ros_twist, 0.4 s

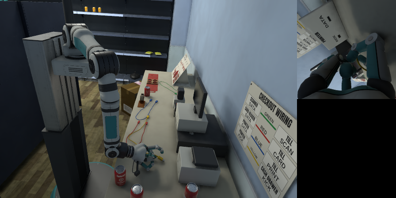R 536 -234 52, 90 26 -34, -32 94 -14, 48, tips 0 27 106, 18 -10 106, 25 33 140, 16 -23 72, -38 -13 141. Base. Camera 506 -940 760, -5 88 -46, 99 9 5

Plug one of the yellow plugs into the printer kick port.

twist: {linear: {x: -0.012, y: -0.029, z: 0.072}, angular: {x: 0.00, y: 0.00, z: 0.00}}
gripper: {position: 0.045}
thumb: {thumb_x: 0.000, thumb_y: 0.000, thumb_z: 0.000}
index: {index_x: 0.000, index_y: 0.000, index_z: 0.000}
middle: {middle_x: -0.007, middle_y: -0.006, middle_z: 0.010}
ring: {ring_x: 0.000, ring_y: 0.003, ring_z: 0.001}
little: {little_x: 0.006, little_y: 0.002, little_z: 0.008}
cmd_vel: {linear: {x: 0.000, y: 0.000}, angular: {z: 0.000}}
